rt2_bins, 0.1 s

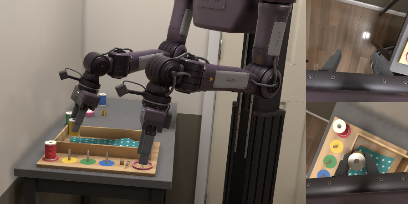R 542 -94 95, 34 -1 -94, -1 -100 0, 33. L 481 279 137, 20 0 -98, -38 -92 -8, 70. Base. Camera 906 1139 522, -44 -86 -26, -89 45 6

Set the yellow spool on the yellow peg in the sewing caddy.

0 135 142 128 128 128 139 199 128 128 128 128 128 128 92 128 128 128
